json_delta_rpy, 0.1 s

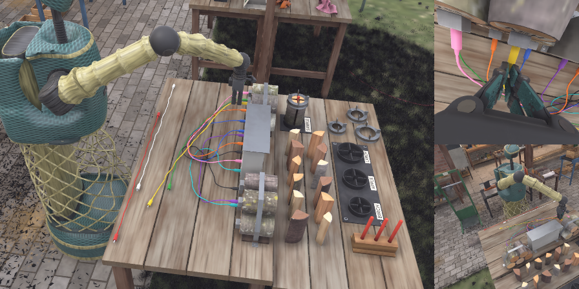R 836 87 135, -1 0 -100, -13 -99 0, 5. Base. Camera 710 -1628 1405, 2 74 -68, 100 2 5

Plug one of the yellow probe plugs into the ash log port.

{"arm": {"grip": 0.15}}
